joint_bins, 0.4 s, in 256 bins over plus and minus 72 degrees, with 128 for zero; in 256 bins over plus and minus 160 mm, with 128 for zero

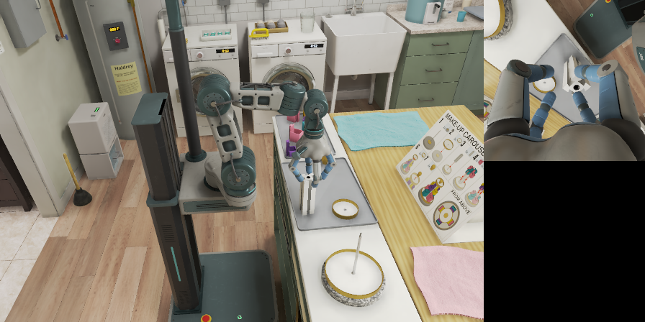R joints 68 -66 -19 125 3 73 -97, 360 -167 190, 2 -2 -100, -6 100 -2, 53, tips 0 -36 157, 36 0 157, 0 36 158, -36 0 157. Torso joints 583. Base. Camera 147 -1126 961, -1 81 -59, 100 -3 -5

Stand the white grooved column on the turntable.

124 123 125 132 126 128 133 85 128 128 128 128 128 128 128 128 128 128 128 128 128 128 128 128
